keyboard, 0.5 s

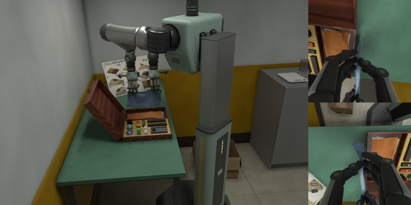R -23 689 1707, 0 100 0, 13 0 -99, 0, tips 0 -1 141, 23 15 147, 0 14 148, -23 15 147. L -174 691 1686, 1 100 -1, -12 1 99, 0, tips 0 3 143, 23 -14 147, 0 -12 150, -23 -14 147. Base. Camera 858, -2 42 91, 100 4 0

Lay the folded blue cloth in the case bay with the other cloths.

R> a4 f10 w3 e3 L> a5 f10 w11 e2
